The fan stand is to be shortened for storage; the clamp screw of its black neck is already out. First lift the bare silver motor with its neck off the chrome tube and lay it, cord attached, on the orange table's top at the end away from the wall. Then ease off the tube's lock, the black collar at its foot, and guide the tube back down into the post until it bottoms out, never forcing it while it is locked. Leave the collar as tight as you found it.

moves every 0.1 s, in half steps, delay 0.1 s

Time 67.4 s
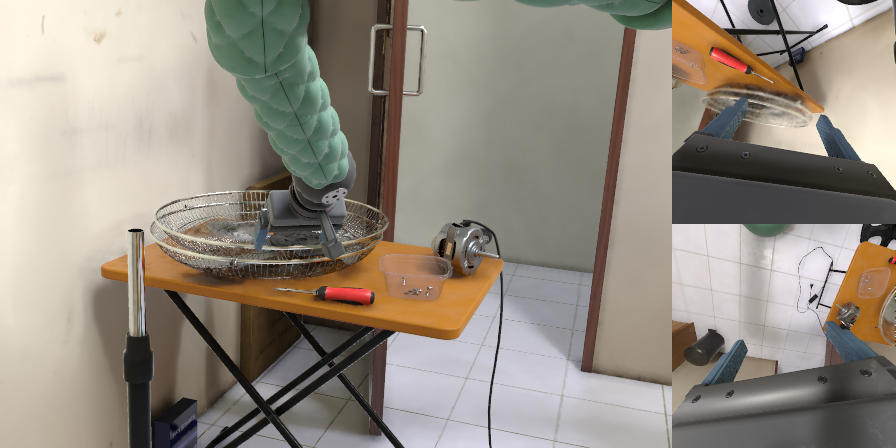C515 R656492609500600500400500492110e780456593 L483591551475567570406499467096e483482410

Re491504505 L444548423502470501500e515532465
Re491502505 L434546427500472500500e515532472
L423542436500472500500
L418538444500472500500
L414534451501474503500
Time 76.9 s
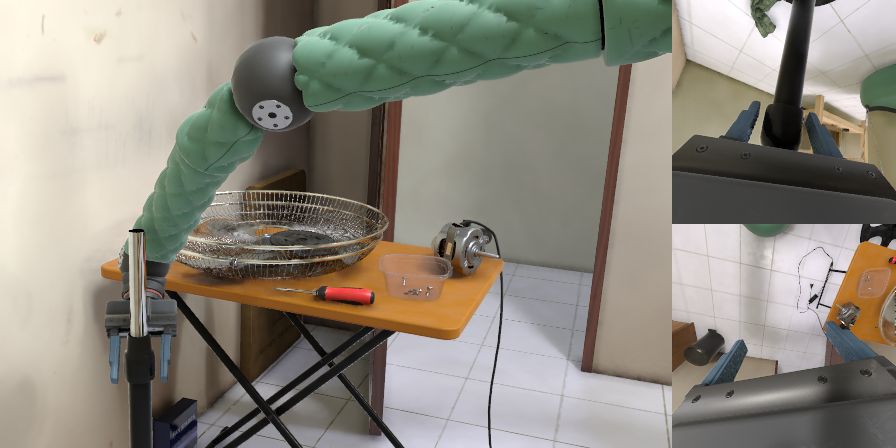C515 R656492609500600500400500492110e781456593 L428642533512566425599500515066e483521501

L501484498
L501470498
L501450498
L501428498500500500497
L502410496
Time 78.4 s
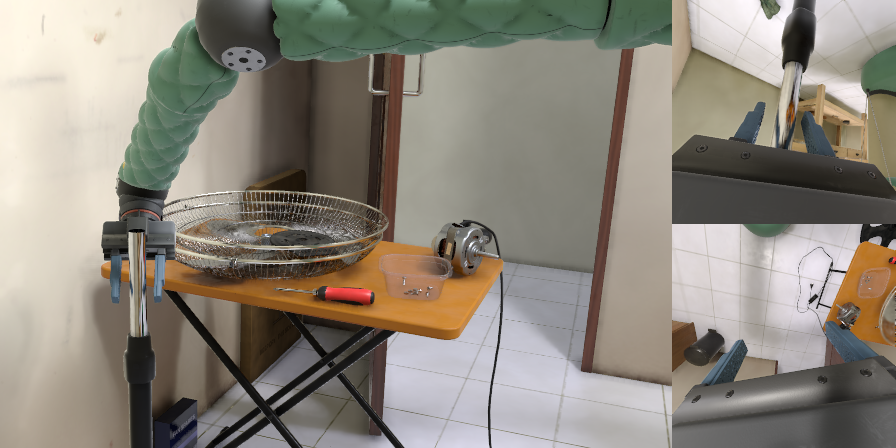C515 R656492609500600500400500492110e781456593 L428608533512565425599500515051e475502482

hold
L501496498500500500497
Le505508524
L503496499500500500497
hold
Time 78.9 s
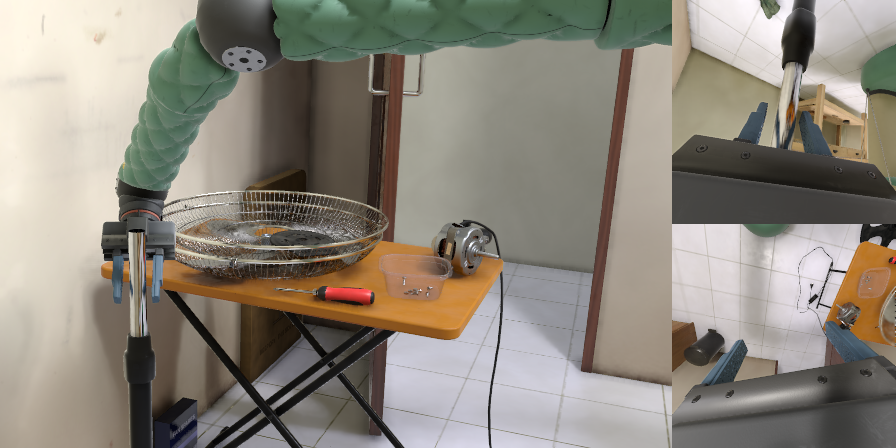C515 R656492609500600500400500492110e781456593 L428609533512565425599499515045e475502482

L502496496500500500497
hold
L501496498500500500497
hold
L503496499500500500497
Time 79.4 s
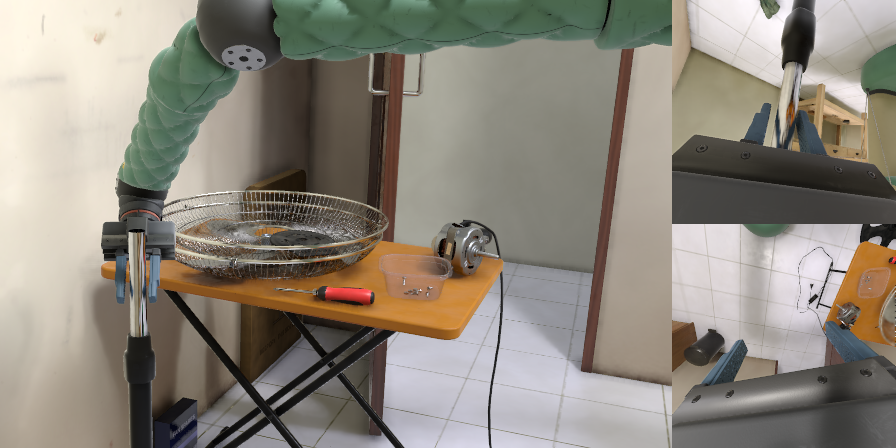C515 R656492609500600500400500492110e781456593 L428609533512565425599499515036e475502483

hold
L503494499501500503497
hold
L501496498500500500497
hold
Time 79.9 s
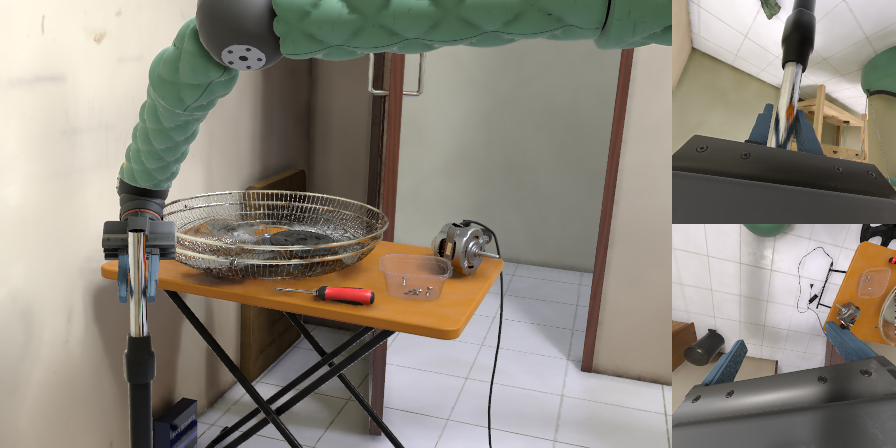C515 R656492609500600500400500492110e781456593 L428608533511566425599500515030e475502482

L501496498500500500497
hold
L499496497500500500497
hold
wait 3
L499506497
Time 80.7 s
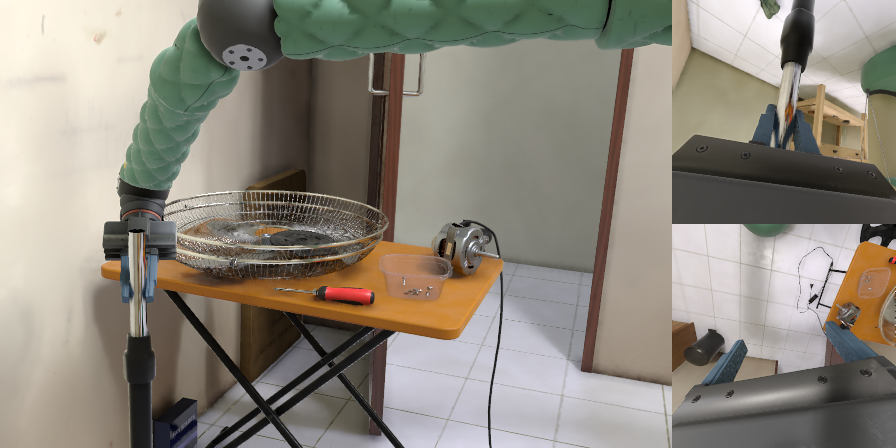C515 R656492609500600500400500492110e781456593 L428609534512565425599500515024e475502483

L499516497
L499526497
L499532497
L499534497
L499528497
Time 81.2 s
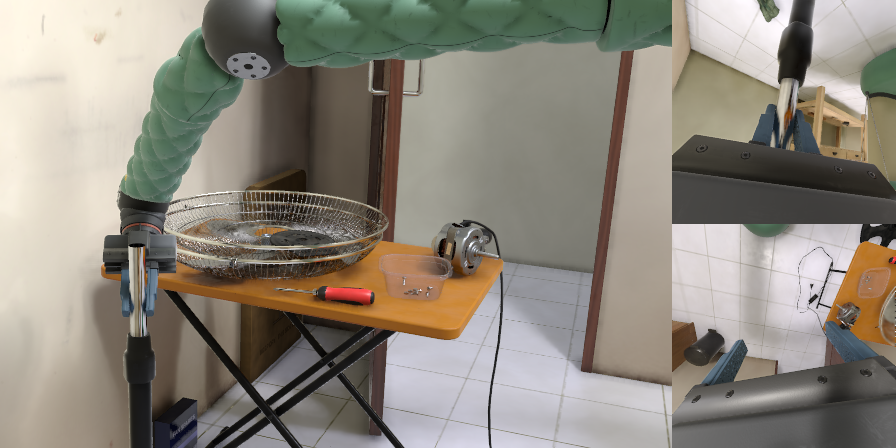C515 R656492609500600500400500492110e780456593 L428614534512565425599500515024e476505486

L499520497
L499512497
L499508497
L499508497
hold
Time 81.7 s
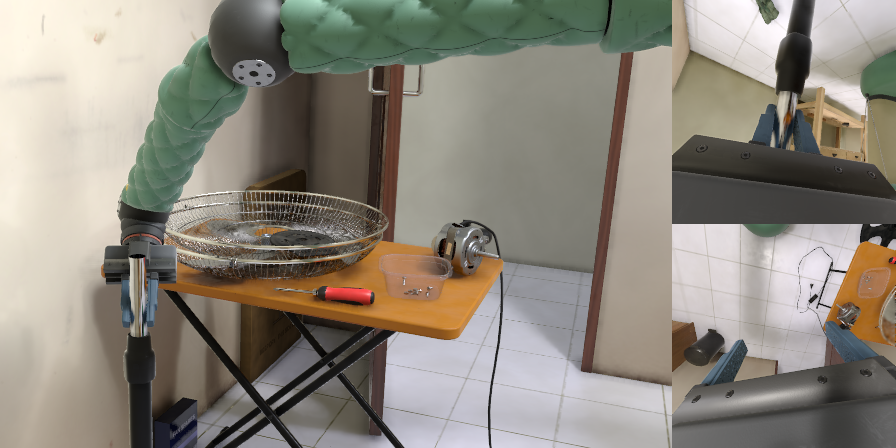C515 R657492608500600500400500492110e780456593 L428619534512565425599500515024e477508488

hold
L499508497500500500540
L499508497500500500540
L499508497500500500539
hold
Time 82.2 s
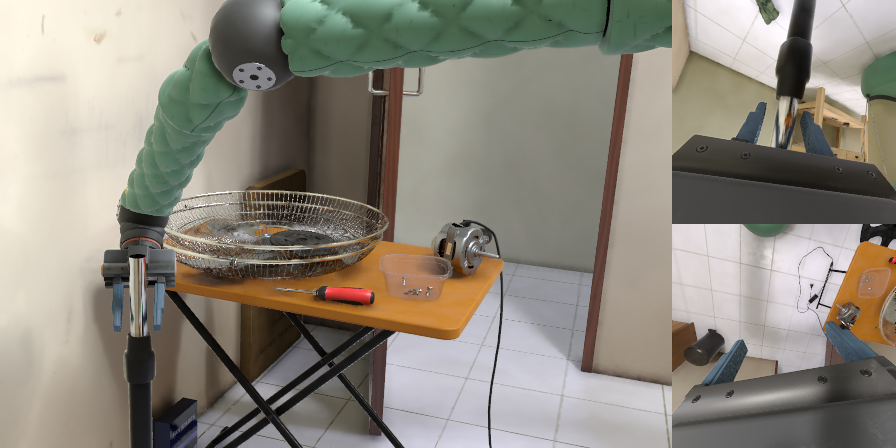C515 R656493609500600500400500492110e780456593 L427621534512565425599500515059e477508489

L505488498502500501500
hold
L503496497
L501508498
L500522500e514520539
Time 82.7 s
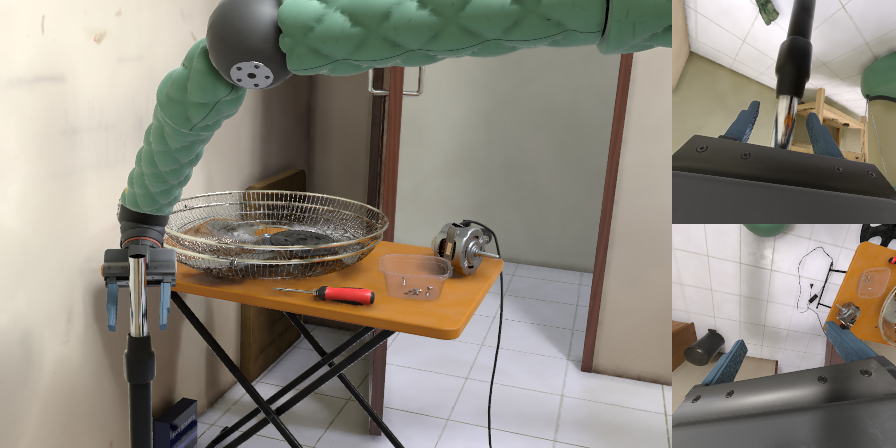C515 R657492608500600500400500492110e781456592 L428620533511565425599500515065e477508488

L502542501
L503558499
L503568497
L501566498
L501546498
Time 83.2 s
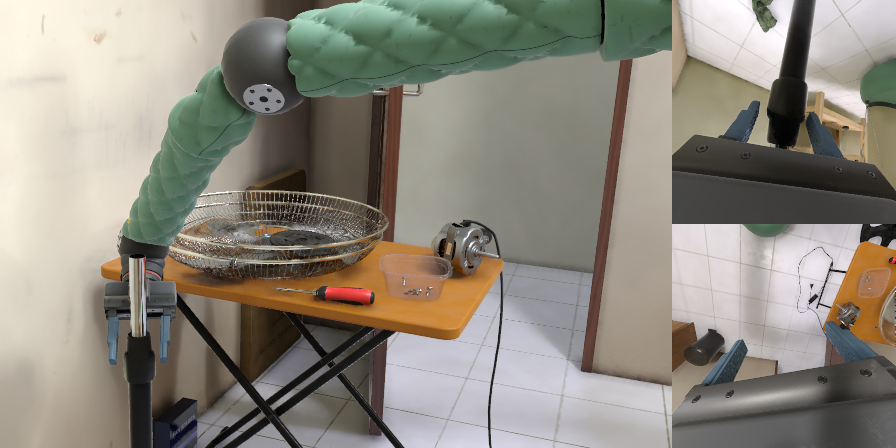C515 R656492609500600500400500492110e781456593 L428636533512565425599500515065e480516496

L503526497
L503510497
hold
hold
L501494498500500500495
hold
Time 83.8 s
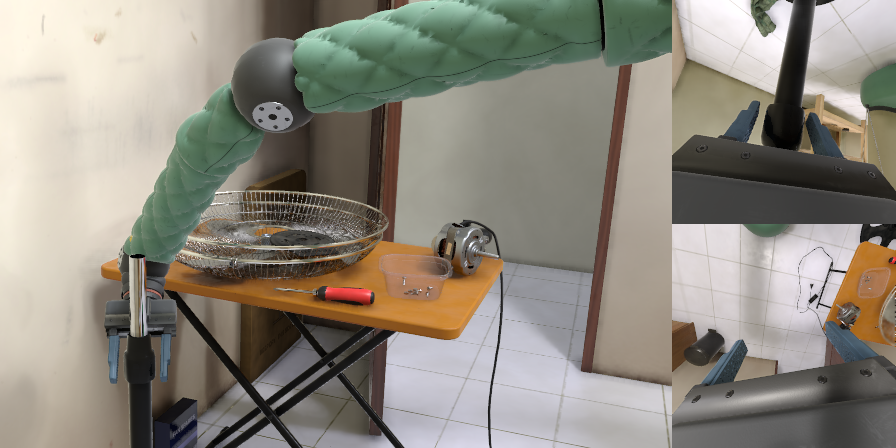C515 R656492609500600500400500492110e781456593 L428642533512565425599500515065e483522500

hold
L503496499500500500495
hold
L501494498500500500495
L501494498
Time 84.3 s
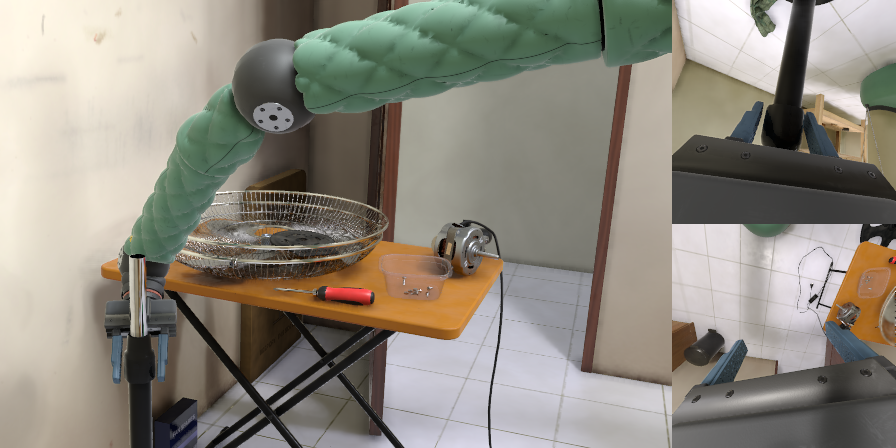C515 R656492609500600500400500492110e781456593 L428642533512565425599499515056e483522501

L503496499500500500495
L503496499
L499496497502500501495
hold
hold
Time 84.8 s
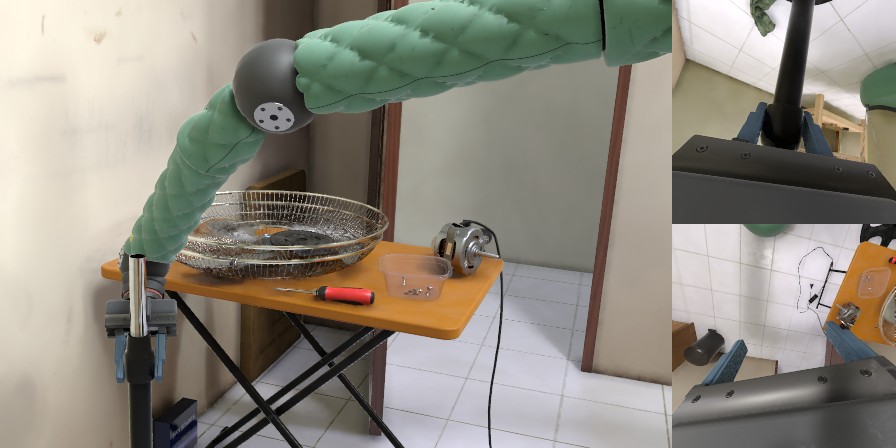C515 R656492609500600500400500492110e781456593 L428642533512565425599499515047e483522500

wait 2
L499496497500504500500
L499496497500510500500
L496496498500516500500
L496496498500524500500
L495496498500530500500
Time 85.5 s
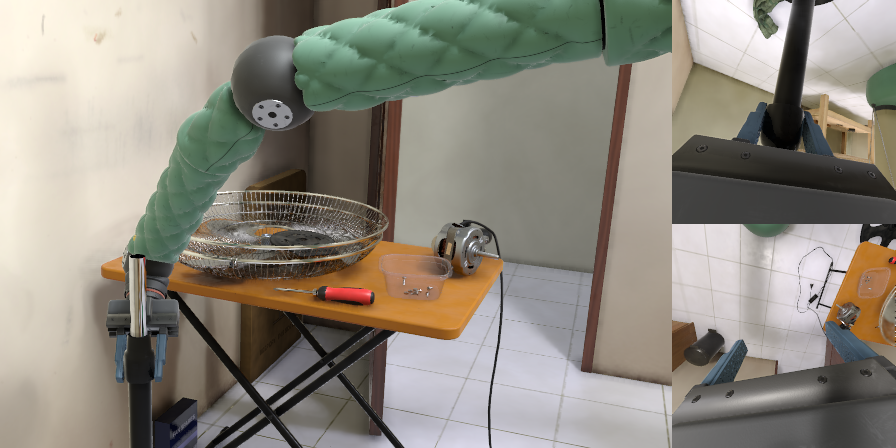C515 R656492609500600500400500492110e780456593 L428642533507565425600499509047e483521500

L496496498500536500500e498488504
L496496500500538500500
L496496500502538501500
L496496500502538501500
L496496500500538500500
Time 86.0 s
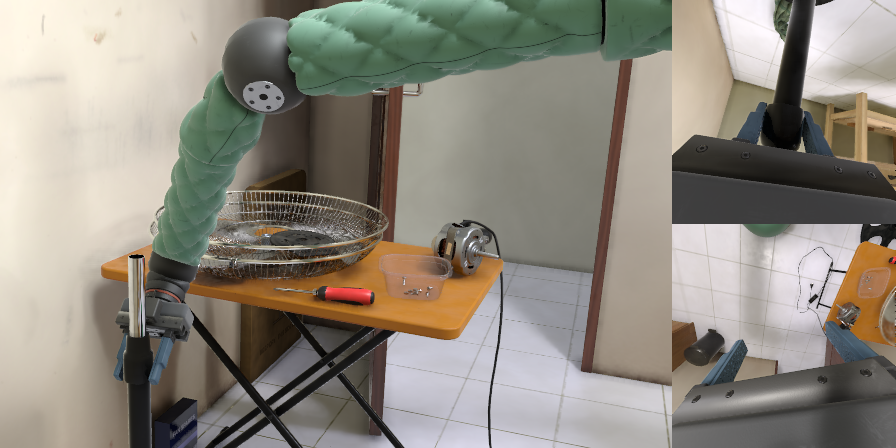C515 R656492609500600500400500492110e780456593 L426642533483565426597500477047e480515496

L495496502500538500500
L497496503501538498500
L497496503501538498500
L497496503501538498500
L497496503501538498500e497486492
